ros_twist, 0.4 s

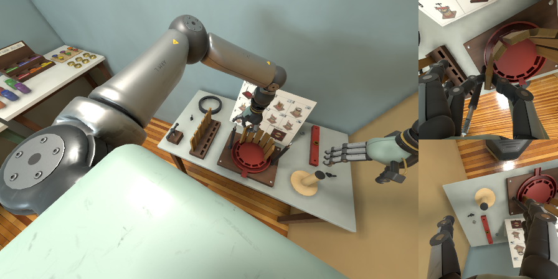R 497 -275 370, -1 0 -100, 0 100 0, 126, tips 0 -75 145, 23 74 147, 0 74 147, -23 74 147. L 589 99 214, 4 7 -100, -39 -92 -8, 5, tips 0 13 144, 23 -77 145, 0 -10 146, -23 -78 145. Base. Camera 115 35 798, 45 28 -85, 52 -85 0

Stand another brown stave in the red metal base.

right_twist: {linear: {x: 0.000, y: 0.000, z: 0.000}, angular: {x: 0.00, y: 0.00, z: 0.00}}
right_gripper: {position: 0.126}
right_thumb: {thumb_x: 0.000, thumb_y: 0.000, thumb_z: 0.000}
right_index: {index_x: 0.000, index_y: 0.000, index_z: 0.000}
right_middle: {middle_x: 0.000, middle_y: 0.000, middle_z: 0.000}
right_ring: {ring_x: 0.000, ring_y: 0.000, ring_z: 0.000}
left_twist: {linear: {x: 0.000, y: -0.008, z: -0.014}, angular: {x: 0.01, y: -0.02, z: 0.02}}
left_gripper: {position: 0.000}
left_thumb: {thumb_x: 0.000, thumb_y: 0.000, thumb_z: 0.000}
left_index: {index_x: 0.000, index_y: 0.000, index_z: 0.000}
left_middle: {middle_x: 0.000, middle_y: 0.000, middle_z: 0.000}
left_ring: {ring_x: 0.000, ring_y: 0.000, ring_z: 0.000}
cmd_vel: {linear: {x: 0.000, y: 0.000}, angular: {z: 0.000}}
